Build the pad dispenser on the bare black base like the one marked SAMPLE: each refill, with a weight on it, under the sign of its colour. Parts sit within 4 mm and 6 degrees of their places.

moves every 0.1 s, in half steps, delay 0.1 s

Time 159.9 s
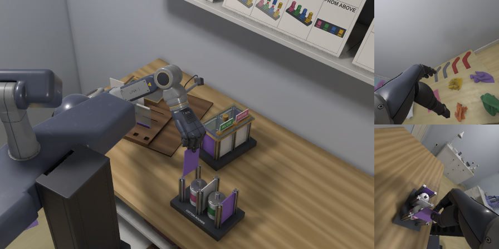C541 R510763521495600492564497423000t516537625i517550625m506545562r490543556l479540552e432754561 L312739519500600500585500447096t515512623i521394624m504394625r487393622l472396602e380742476

R504510501
R502508499
R501504496
hold
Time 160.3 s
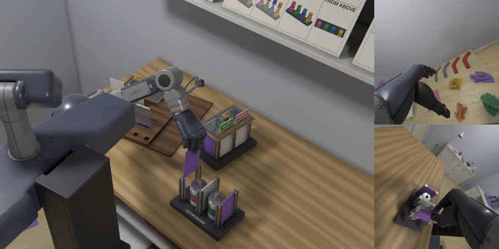C541 R511766521496600492564497423000t516537625i517550625m506545562r490543556l479540552e431755561 L312739519500600500585500447096t515512623i521394624m504394625r487393622l472396602e380742476

hold
hold
hold
R496510491505500495500
R491524487510500492500
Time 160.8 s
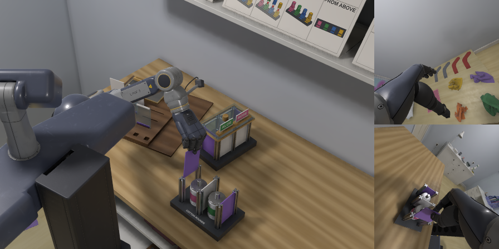C541 R511766521496600492564497423000t516537625i517550625m506545562r490543556l479540552e431756561 L312739519500600500585500447096t515512623i521394624m504394625r487393622l472396602e380742476

R491536487510500492500
R494546490507500496500
R498562493
R501574496
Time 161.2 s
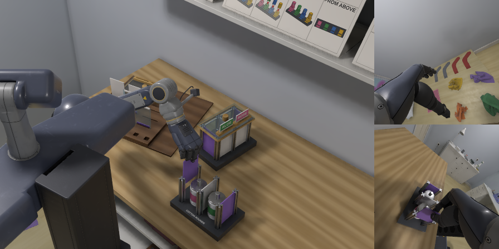C541 R509775519501600499564499423000t516537625i517550625m506545562r490543556l479540552e427761557 L312739518500600500585500447096t515512623i521394624m504394625r487393622l472396602e380742476

R501568496
R500556498e477528476
R500540498e481516485
R499526498
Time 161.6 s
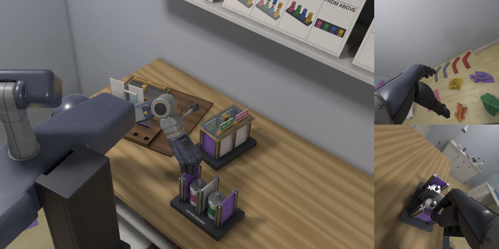C541 R509789519500600499564499423000t516537625i517550625m506545562r490543556l479540552e422770551 L312739519500600500585500447096t515512623i521394624m504394625r487393622l472396602e380742476

R501512496
hold
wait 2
R500502498t501506499l500500501
Rt501500500i500501500l500500501
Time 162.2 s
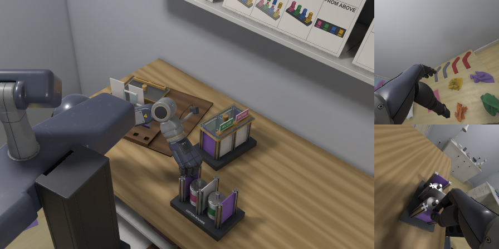C541 R509791519501600499564498423000t516537625i517550625m506545562r490543556l479540552e420771550 L312739518500600500585500447096t515512623i521394624m504394625r487393622l472396602e380742476

R500504498500500500500t500499500i500502501l501500500
R500500498t500498499i499504501l501500500
R500484498t500498499i499505501
R498466500t500493500i498512501m500499503r500499502l500500502
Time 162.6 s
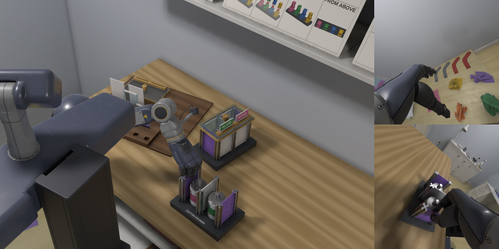C541 R509792519501600498564498423000t515534625i517551625m506545562r490543556l479540552e420771549 L312739519500600500585500447096t515512623i521394624m504394625r487393622l472396602e380742476

R494452509500494500500t500488499i498518500m500499506r500498504l500500503
R486446521500486500500t500492500i498516500r500499503l500499503
R473454551502472500500t500498500i499510499m500499504r500499506
R460468579502458500500t500503500i500502499m500500502r500499505l500500502
